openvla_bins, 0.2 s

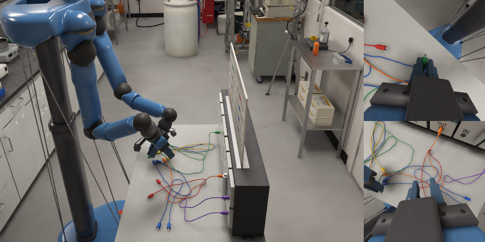R -56 142 1538, 46 62 64, 50 41 -76, 28. L -155 169 1784, -42 88 20, -50 -41 76, 14. Base. Camera 1094, -3 -87 -49

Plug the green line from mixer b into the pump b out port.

128 128 128 128 128 128 75 156 114 137 138 82 87 0 128 128 128
